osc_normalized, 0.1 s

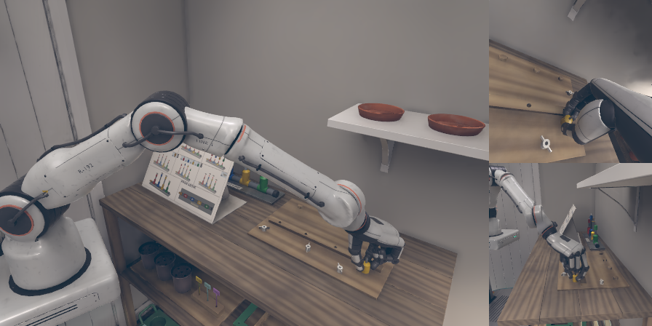R 772 -381 38, 8 -1 -100, 98 -17 8, 15, tips 22 48 176, 34 85 178, 9 84 178, -14 57 91, -30 56 82. Base. Camera 110 -727 639, 52 74 -41, 82 -57 2

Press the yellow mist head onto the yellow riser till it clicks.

[0.000, 0.006, 0.033, 0.000, 0.000, 0.000, 1.00, 0.000, 0.000, 0.000, -0.002, -0.011, -0.002, 0.000, 0.000, 0.000, 0.000, -0.001, -0.010, 0.001, 0.007, -0.016, 0.000, 0.000, 0.000]
